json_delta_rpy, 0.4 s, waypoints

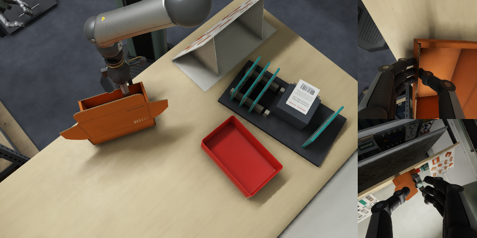R 239 -338 910, 17 95 -25, -87 26 42, 31, tips 0 -25 145, 23 23 147, 0 24 147, -23 24 146. L 431 131 882, 12 8 -99, 85 51 15, 0, tips 0 6 141, 23 -11 145, 0 -11 145, -23 -10 145. Base. Camera 848 434 1838, -34 -9 -94, -23 97 -1

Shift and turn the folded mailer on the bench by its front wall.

{"right": {"position": {"x": 0.3, "y": -0.4, "z": -0.3}, "thumb": {"thumb_x": 0.0, "thumb_y": 0.2, "thumb_z": -0.2}, "index": {"index_x": 0.0, "index_y": 0.4, "index_z": 0.1}, "middle": {"middle_x": 0.0, "middle_y": 0.3, "middle_z": -0.5}, "ring": {"ring_x": 0.0, "ring_y": 0.4, "ring_z": 0.1}}, "left": {"position": {"x": 9.7, "y": 34.5, "z": -1.0}, "rotation": {"roll": 0.0, "pitch": 0.3, "yaw": -13.4}, "thumb": {"thumb_x": 0.0, "thumb_y": -11.0, "thumb_z": -5.0}, "index": {"index_x": 0.0, "index_y": 9.0, "index_z": -3.0}, "middle": {"middle_x": 0.0, "middle_y": 7.0, "middle_z": -2.0}, "ring": {"ring_x": 0.0, "ring_y": 7.4, "ring_z": -2.2}}, "base": {"forward": 0.0, "left": 0.1, "turn_left": 0.0}}
